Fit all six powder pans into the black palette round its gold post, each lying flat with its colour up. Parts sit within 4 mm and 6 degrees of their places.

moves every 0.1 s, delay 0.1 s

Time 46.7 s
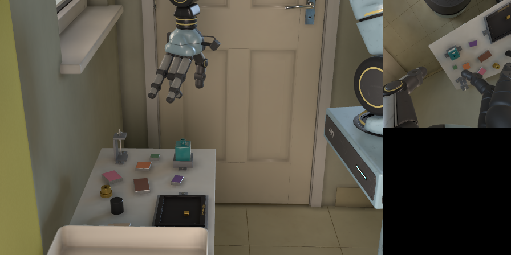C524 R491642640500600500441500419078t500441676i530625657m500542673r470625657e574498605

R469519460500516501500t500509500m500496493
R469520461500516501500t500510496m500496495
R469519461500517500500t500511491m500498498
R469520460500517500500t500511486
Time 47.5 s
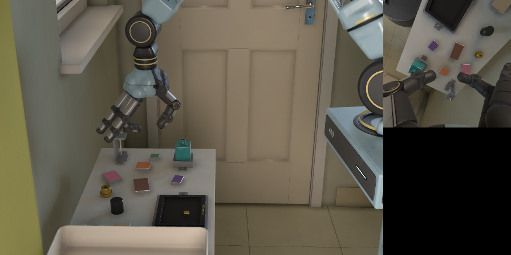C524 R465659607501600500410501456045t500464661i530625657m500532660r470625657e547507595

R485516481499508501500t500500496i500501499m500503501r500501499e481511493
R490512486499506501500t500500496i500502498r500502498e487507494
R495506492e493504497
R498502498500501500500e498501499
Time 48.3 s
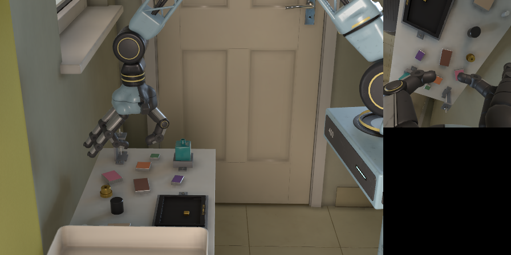C524 R459665599500600500406500467045t500464658i530624657m500532660r470624657e538512592

R501516500500500501500
R503531499500500502500
R504541499499500502500
R503541499499499502500
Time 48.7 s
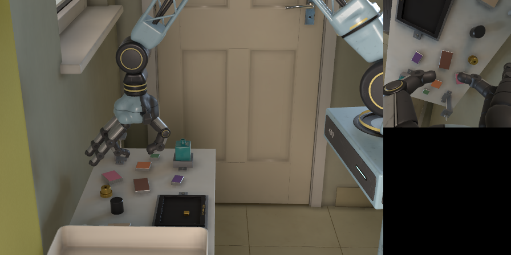C524 R459674599499600500406499467045t500464658i530625657m500533660r470625657e535514593

R502535500
R501528499
R501519500
R500512501
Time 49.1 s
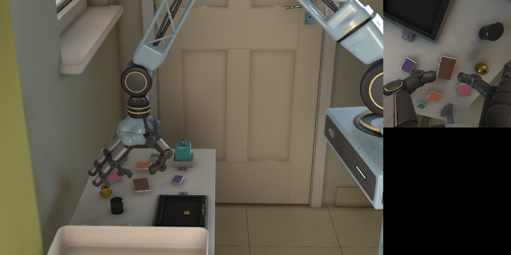C524 R460688598498600499406497466045t500464658i530625657m500533660r470625657e527522596

hold
R500501500
hold
hold
hold
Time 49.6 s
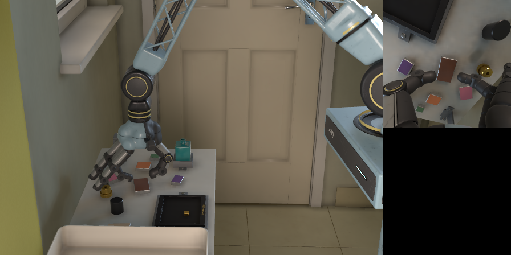C524 R460690599497600499406497466045t500464658i530625657m500533660r470625657e525524596

R500506499
R500513499
R500515500
R500511500
hold
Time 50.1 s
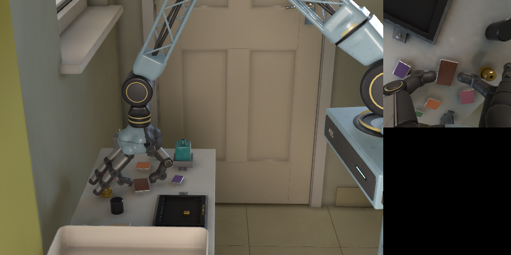C524 R460694598497600499406497466045t500464658i530625657m500533660r470625657e523527596

hold
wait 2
R500500500m500498500
Rt500503500m500495500
hold
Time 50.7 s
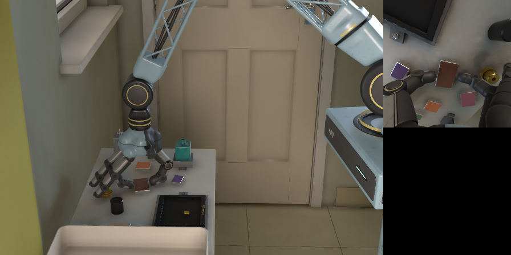C524 R460696598497600499406497466045t500464658i530625657m500532660r470625657e522528596

Rm500495500
Rt500505500m500495500
Rt500505500m500495500
Rt500501500m500499500
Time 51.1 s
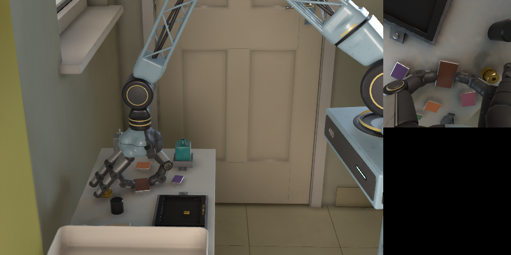C524 R460696598497600499406497466036t500467658i530625657m500527660r470625657e522528596

Rt500502499i500496504m500496498r500496504
Rt500502498i500493506r500493506
R500500500t500503498i500493506m500495498r500493506
R500499500i500493505r500493505
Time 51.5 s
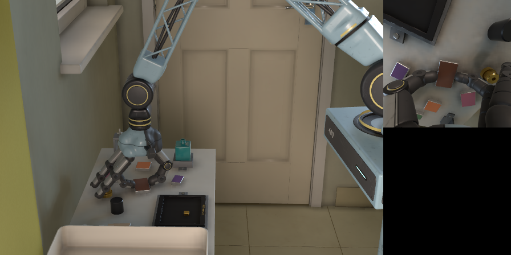C524 R460696598497600499406497466036t500468658i530620661m500527660r470620661e522527596

R500497500i500493505r500493505
R500496500t500503499i500493505r500493505
R500492500i500492505m500496499r500492505
R500488500
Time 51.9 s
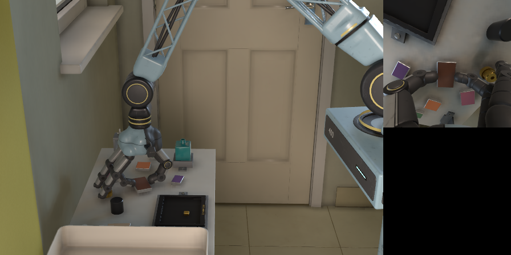C524 R460694598497600499406497466033t500469658i530612667m500525660r470612667e523527596

R501483500t500503499i500495503r500495503
R501480500t500504499
R501481499500497500500
R502485497500492500500
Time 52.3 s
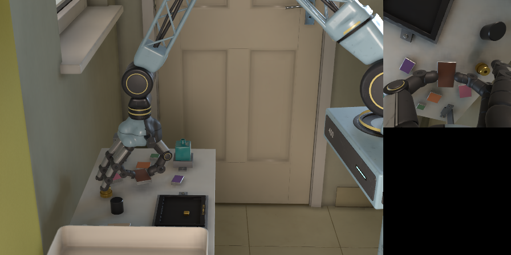C524 R460687598497600499406497465033t500469658i530606671m500525660r470606671e527523596

R504490495500483500500
R507493492500475500500
R509497491500469500500
R510499489500465500500
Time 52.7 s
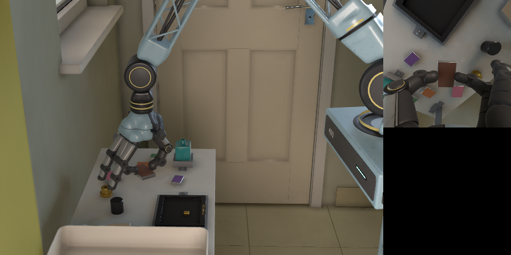C524 R463683596497600498420497440033t500469658i530606671m500525660r470606671e531519597

R511500489500463499500
R510500488500463499500
R510500489500463500500
R510500489499463500500
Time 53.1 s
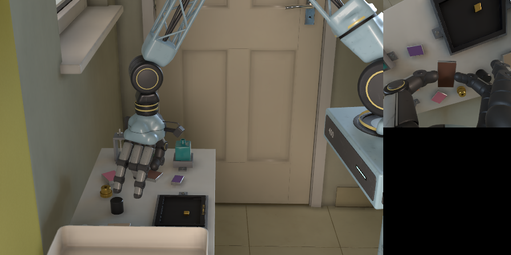C524 R467683591499600498462497407033t500469658i530606671m500525661r470606671e534519603

R511500488499464500500
R510500489500464500500
R510501488500463500500e504505515
R510500488500463500500e504505516
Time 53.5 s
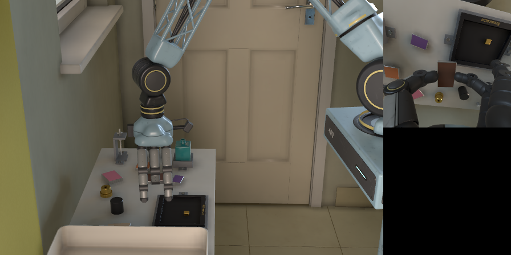C524 R471683586500600497516497401033t500469658i530606671m500525661r470606671e536520608

R510500490500463500500
R511500489500464500500
R510501488499464499500
R510501488499463499500
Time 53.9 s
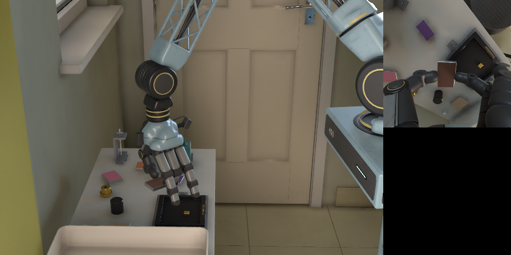C524 R476683581501600498565498424033t500469658i530606671m500525661r470606671e538522614

R510502488500463500500
R511503489500464500500
R510506489500467500500t500503499m500495497
R508510491500472500500
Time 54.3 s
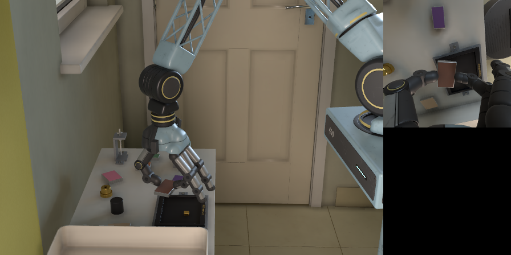C524 R480684577503600499595497469033t500469658i530606671m500525660r470606671e538525619

R505513493500480500500
R503515496500488500500
R502513499500494500500
R501508499
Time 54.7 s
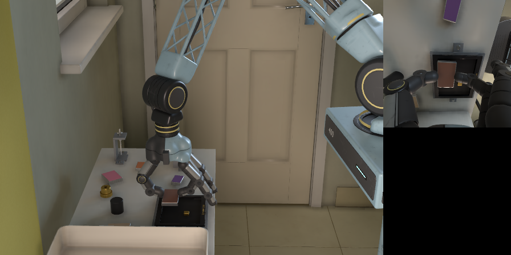C524 R482690574503600500600497495033t500469658i530606671m500525660r470606671e535529620

hold
hold
R500500501
hold
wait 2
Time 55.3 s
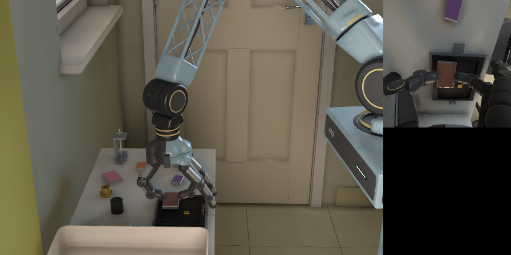C524 R482692574503600500600497496033t500469658i530606671m500525660r470606671e534530620

R500501499500500501500
R500502499500499502500
R501503500
R500503500
R500504500e498505503
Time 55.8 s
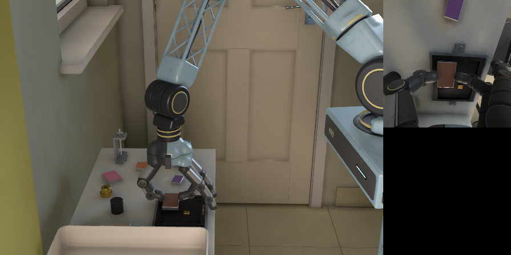C524 R482692574501600500600499497033t500469658i530606671m500525660r470606671e533530619

R500504500
R499503501
R498500501
hold
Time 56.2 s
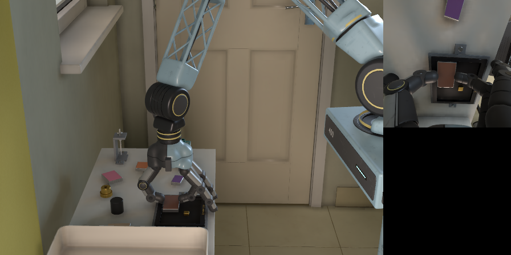C524 R482694574501600500600499497033t500469658i530606671m500525660r470606671e533532620

hold
R500500501
hold
R500500500
hold
Rt500502499m500498499
Rt500499500m500499500
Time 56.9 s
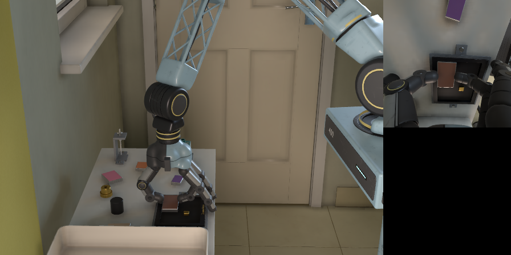C524 R482694575501600500600499497033t500469658i530606671m500525660r470606671e533532620

Rm500501500
hold
R500496500t500498500i500502499m500503500r500502499
R500490500t500495500i500510493m500506500r500510493
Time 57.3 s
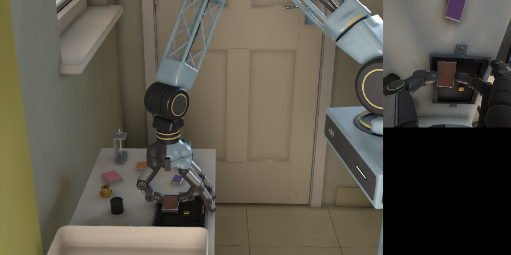C524 R482694575501600500600499497034t500469658i530606671m500526660r470606671e533532620

R498488498t500493502i500514490m500509501r500514490
R495491495t500495501i500514490r500514490
R488495488i500510493r500510493
R480496480500499500500i500505496r500505496
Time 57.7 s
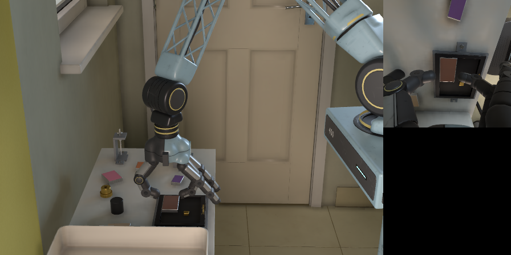C524 R480690573501600500600499497048t500463659i530621660m500534661r470621660e534529620

R472497473500498499500i500502498r500502498
R466499469500497499500i500502498r500502498
R463500466i500503497r500503497
R463500465500498500500
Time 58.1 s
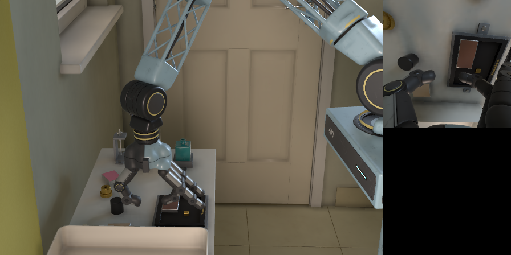C524 R468689562503600500600497500050t500462659i530622660m500535661r470622660e527534616

R466500467500498500500
R470501471500498500500i500504496r500504496e479519486
R476502477500498500500
R484503485
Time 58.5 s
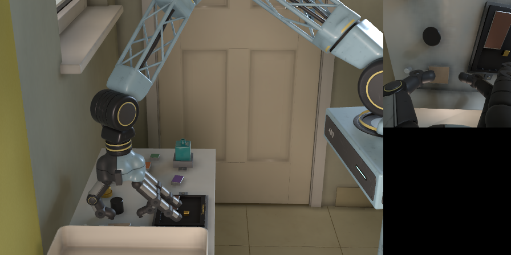C524 R454689548504600500600496502050t500462659i530622659m500535661r470622659e516542608

R491502492
R497501497
hold
hold
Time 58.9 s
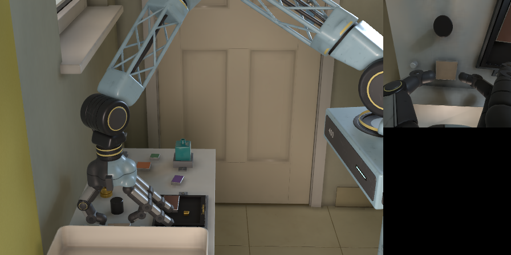C524 R451690545503600500600497503050t500462659i530622659m500535661r470622659e513545606

hold
hold
R500503499500501500500t500498504m500503505
R499506497500502500500
R499508497
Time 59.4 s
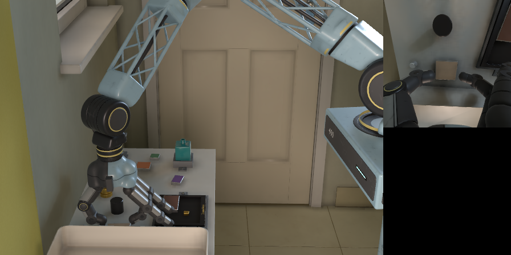C524 R451691545503600500600497502053t500461661i530622659m500537664r470622659e512545606

R500509498
R500508500
R500506501
R500503501
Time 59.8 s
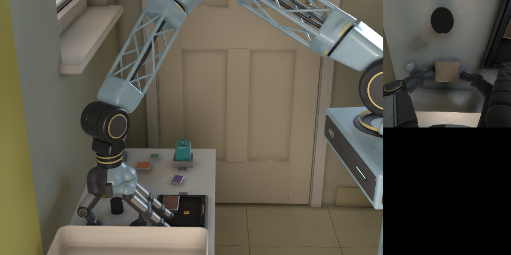C524 R451694544503600500600497501055t500460664i530622659m500538666r470622659e511548604

Rt500499500
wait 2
R500501500t500504494i500503497m500496495r500503498
R500502500t500505494m500495494
Rm500495495
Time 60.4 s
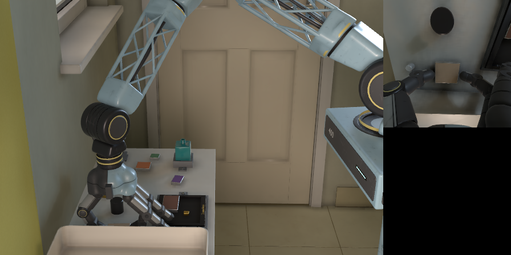C524 R451695544503600500600497501054t500460663i530622659m500537665r470623659e510548604

R500501500i500503497m500501500
Rt500498504i500502498m500499500r500499501
Rt500499505i500499501m500497500r500493506
Ri500497503
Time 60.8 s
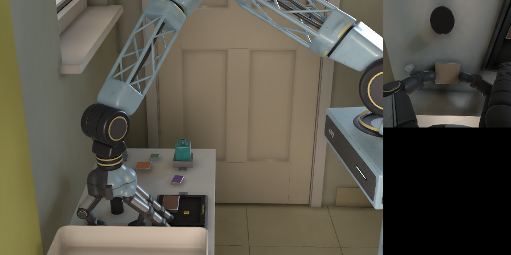C524 R451695544503600500600497501047t500464658i530621660m500534661r470624657e510548604

Rt500502499i500496503m500496498r500492506
Rt500504496i500496503m500495498r500492506
Ri500496503m500496499r500492506
R500500499i500494504r500492505
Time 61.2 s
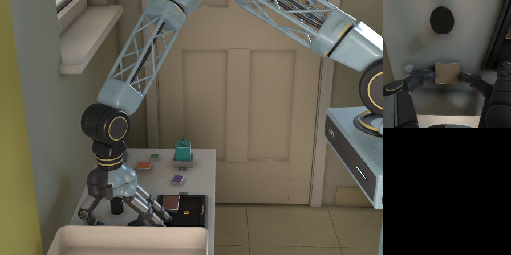C524 R451695544503600500600497501047t500463660i530617663m500533660r470615665e510548604

R500499499
R500498500i500494504r500496502
R500496500500501501500i500493505r500498501
R500492500
